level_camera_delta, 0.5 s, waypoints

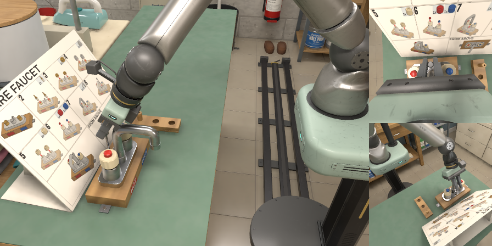R -200 504 606, -53 84 9, 17 0 99, 14. Camera 644, -1 62 78, 100 1 0

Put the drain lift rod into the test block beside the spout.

R500512500500500500486
